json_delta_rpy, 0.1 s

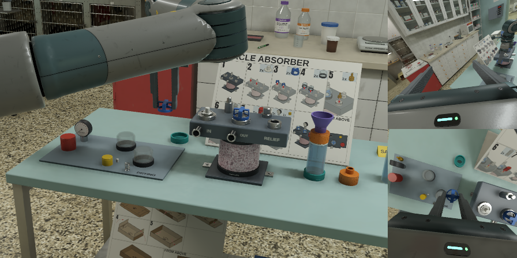R 669 -284 173, 16 5 -99, 30 -96 0, 39. L 601 182 443, 83 -52 -20, -55 -82 -17, 128. Base. Camera -390 -825 575, 85 37 -37, 41 -91 3

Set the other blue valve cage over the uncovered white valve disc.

{"right": {"position": {"x": 0.8, "y": -20.9, "z": 9.3}, "rotation": {"roll": -0.2, "pitch": -0.1, "yaw": -1.3}, "grip": 0.29}}
